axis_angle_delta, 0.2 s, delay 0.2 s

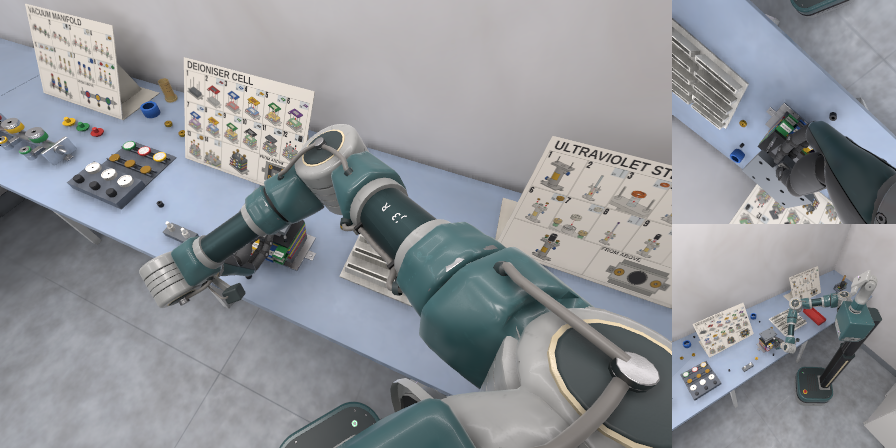R 517 -60 151, 60 -80 -5, -12 -3 -99, 3, tips 12 39 123, 23 55 124, 5 60 126, -10 43 56, -22 42 51. Base. Head -27 55. Camera 118 -34 718, 51 -26 -82, -45 -89 0

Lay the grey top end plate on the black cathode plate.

position: 0.0 -0.1 -1.0; rotation: 0.52 -0.84 0.17 0.3; gripper: 0.0; thumb: 1.1 3.4 -1.8; index: -0.3 -1.3 -0.6; middle: -0.1 -2.6 -1.6; ring: 0.0 0.0 0.0; little: 0.1 -0.1 0.1
base: 0.0 0.0 0.0
